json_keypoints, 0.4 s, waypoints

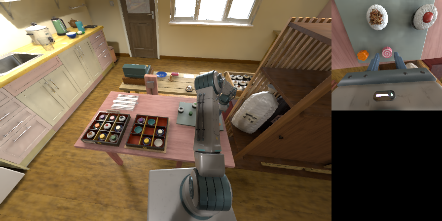R 578 -295 863, 0 0 -100, 97 -23 0, 42. Base. Camera 2 146 1570, 66 -4 -75, -5 -100 0
{"arm": {"points": [578.3, -295.6, 983.1, 547.6, -288.4, 863.3, 607.7, -302.5, 863.0]}, "base": [0.0, 0.0, 0.000]}

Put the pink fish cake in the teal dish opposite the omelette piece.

{"arm": {"points": [577.7, -297.2, 961.5, 547.2, -290.0, 841.7, 607.2, -304.1, 841.4]}}
